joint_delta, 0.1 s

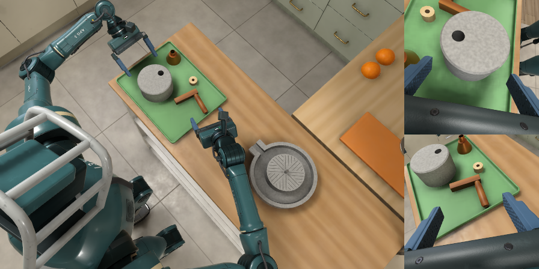R joints 69 29 -76 102 -99 41 -10, 472 81 1011, 19 81 -55, 97 -23 0, 87. L joints 10 62 6 89 -74 97 -77, 405 396 974, 10 -70 -71, -99 -14 0, 110. Torso joints 421. Base. Camera 233 -226 1971, 19 26 -95, 82 -57 1

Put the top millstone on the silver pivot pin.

R520411484440522540468509 B500500500
